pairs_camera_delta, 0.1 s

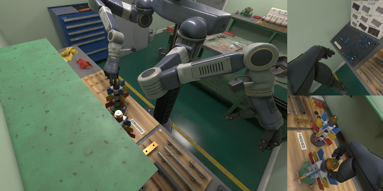R -166 -88 784, -8 67 74, -14 73 -67, 39, tips 15 19 125, 24 73 125, 7 74 126, -10 39 62, -21 39 56. L 325 117 424, -7 67 74, -51 -66 55, 96, tips 15 12 123, 21 -106 124, 4 -106 125, -13 -107 122, -28 -104 102. Base. Camera 791, 7 -67 -74

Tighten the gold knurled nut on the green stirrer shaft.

R: position x=+0 y=+1 z=-1 rotation rx=+0.7 ry=-9.6 rz=-10.9 grip=-1 thumb thumb_x=+0 thumb_y=+0 thumb_z=+0 index index_x=+0 index_y=+0 index_z=+0 middle middle_x=+0 middle_y=+0 middle_z=+0 ring ring_x=+0 ring_y=+1 ring_z=+4 little little_x=+0 little_y=+0 little_z=+1 | L: position x=+1 y=+2 z=+0 | base forward=+0 left=+0 turn_left=+0.0
